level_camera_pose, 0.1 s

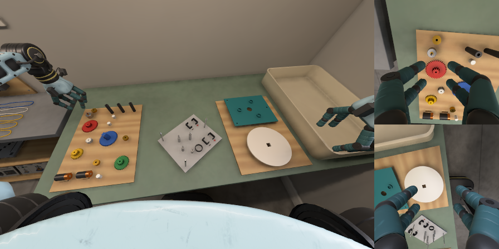R 424 312 170, 0 100 0, -4 0 -100, 64, tips 19 -40 131, 19 40 131, -19 40 131, -19 -40 131. L -506 427 395, 0 100 0, 98 0 17, 36, tips 19 26 131, 19 -27 131, -19 -27 131, -19 26 131. Base. Camera 1352, 0 84 55, 100 0 0
R606578293500600500496500400064t500500500i500500500m500500500r500500500 L374607349500600500598500517036t500500500i500500500m500500500r500500500 B500500500

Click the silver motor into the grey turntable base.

Rt500500499 L373610348500600500597500523037r500500499
